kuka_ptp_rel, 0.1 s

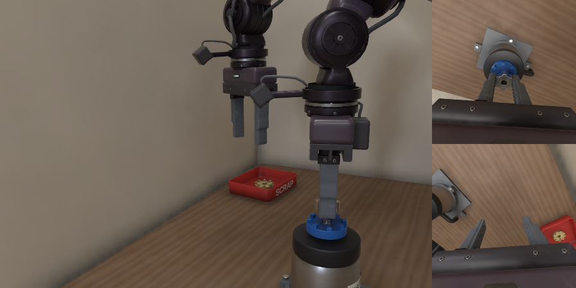R joints -25 130 23 108 -70 31 108, 449 -356 219, 0 0 -100, 39 -92 0, 66. L joints 116 -12 -104 87 -71 27 171, 379 -143 166, 0 0 -100, -33 -94 0, 28. Torso joints 732. Base. Camera 552 300 358, -6 -97 -23, -100 7 -3

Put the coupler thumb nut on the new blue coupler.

L: PTP_REL {A1 -0.12, A2 -0.02, A3 -0.05, A4 0.05, A5 0.06, A6 -0.12, A7 0.06}
L: GRIP(0.7)
